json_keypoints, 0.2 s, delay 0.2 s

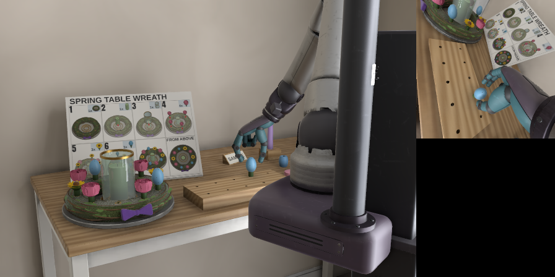R 424 -249 893, 0 0 -100, 92 40 0, 44, tips 15 17 125, 24 75 125, 7 76 125, -10 40 66, -21 39 60. Base. Camera -348 844 1273, 64 -74 -23, -76 -65 -1
{"arm": {"points": [424.6, -249.3, 1013.1, 395.3, -261.8, 893.1, 453.7, -236.2, 893.1], "thumb": [15.1, 17.0, 124.8], "index": [23.8, 75.4, 125.4], "middle": [6.6, 76.1, 125.5], "ring": [-9.6, 40.1, 66.0], "little": [-21.3, 39.4, 59.8]}, "base": [0.0, 0.0, 0.000]}

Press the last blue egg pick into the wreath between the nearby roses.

{"arm": {"points": [425.1, -249.1, 1004.5, 402.8, -258.8, 884.5, 447.4, -239.3, 884.5], "thumb": [15.2, 25.2, 124.8], "index": [23.5, 66.9, 125.4], "middle": [6.6, 67.7, 125.5], "little": [-21.1, 39.4, 60.0]}}
